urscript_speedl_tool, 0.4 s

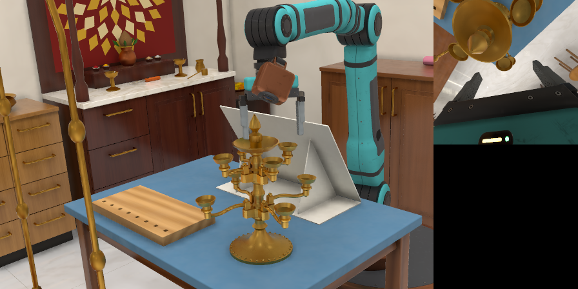R 102 325 1143, 0 99 -14, 99 2 12, 110. Base. Camera 642, -2 29 96, 100 7 0

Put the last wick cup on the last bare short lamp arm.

speedl(in_tool([0.118, 0.068, -0.176, -0.03, 0.15, 0.03]), a=5)
rq_move(0)
set_base([0.000, 0.000, 0.000])
